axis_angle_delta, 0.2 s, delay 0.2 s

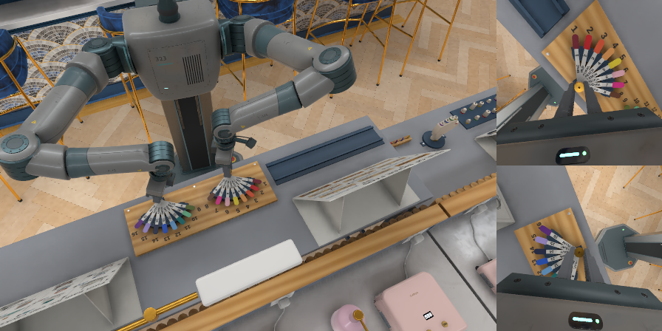R 482 -172 67, -10 -24 -97, -92 38 0, 23. L 446 80 64, 1 0 -100, 93 -38 1, 22. Base. Camera 1054 -22 1067, -51 15 -85, 27 96 1

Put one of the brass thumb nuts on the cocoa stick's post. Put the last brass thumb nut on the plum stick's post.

right position: 0.0 0.0 -0.6; rotation: 0.01 -0.04 1.00 0.6; gripper: 1.8
left position: -0.1 -0.1 -0.6; rotation: -0.05 0.06 1.00 0.6; gripper: 1.7
base: 0.0 0.0 0.0
